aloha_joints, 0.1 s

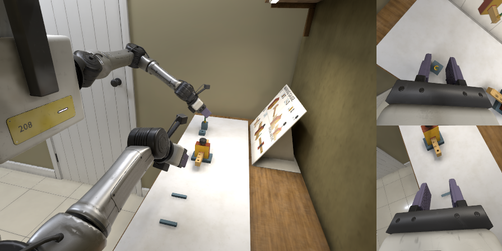R joints 67 24 -80 115 -120 51 13, 442 87 163, 17 72 -67, 97 -23 0, 42. L joints 47 95 -73 109 32 -40 -101, 443 615 115, 63 34 -70, 47 -88 0, 34. Torso joints 377. Base. Camera 603 -438 526, -22 88 -42, 97 25 3
[0.817, 1.652, -1.283, 1.910, 0.564, -0.703, -1.770, 0.36, 1.164, 0.423, -1.399, 2.005, -2.086, 0.898, 0.234, 0.45, 0.377, 0.000, 0.000, 0.000]

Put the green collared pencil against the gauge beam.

[0.800, 1.632, -1.300, 1.888, 0.519, -0.687, -1.731, 0.28, 1.164, 0.423, -1.399, 2.005, -2.086, 0.898, 0.233, 0.45, 0.377, 0.000, 0.000, 0.000]
